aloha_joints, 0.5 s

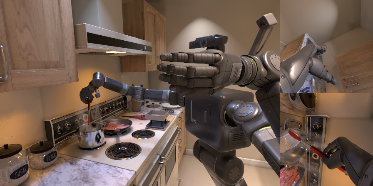R joints 89 50 -62 68 32 -91 -8, 580 -541 328, -16 -69 -70, 99 -10 -12, 5, tips 16 33 123, 21 55 125, 4 53 123, -12 51 120, -26 49 108. L joints 47 63 18 132 50 -82 131, 395 371 578, 83 -53 17, -55 -83 11, 96, tips 15 12 123, 21 -106 124, 4 -106 125, -13 -107 122, -28 -104 102. Torso joints 392. Base. Camera 550 687 567, -26 -95 -16, -96 27 -4
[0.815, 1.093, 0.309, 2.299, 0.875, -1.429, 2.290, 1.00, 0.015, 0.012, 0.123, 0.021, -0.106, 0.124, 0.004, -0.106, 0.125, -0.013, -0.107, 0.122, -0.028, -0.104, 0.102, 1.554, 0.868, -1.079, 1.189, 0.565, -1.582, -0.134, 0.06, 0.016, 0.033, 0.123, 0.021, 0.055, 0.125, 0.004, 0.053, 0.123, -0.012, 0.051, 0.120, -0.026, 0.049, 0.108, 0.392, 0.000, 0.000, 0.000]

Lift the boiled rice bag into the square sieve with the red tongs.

[0.814, 1.093, 0.310, 2.299, 0.875, -1.429, 2.289, 1.00, 0.015, 0.012, 0.123, 0.021, -0.106, 0.124, 0.004, -0.106, 0.125, -0.013, -0.107, 0.122, -0.028, -0.104, 0.102, 1.555, 0.868, -1.079, 1.189, 0.566, -1.583, -0.134, 0.00, 0.016, 0.075, 0.099, 0.019, 0.028, 0.110, 0.005, 0.037, 0.113, -0.011, 0.047, 0.118, -0.026, 0.048, 0.107, 0.392, 0.000, 0.000, 0.000]
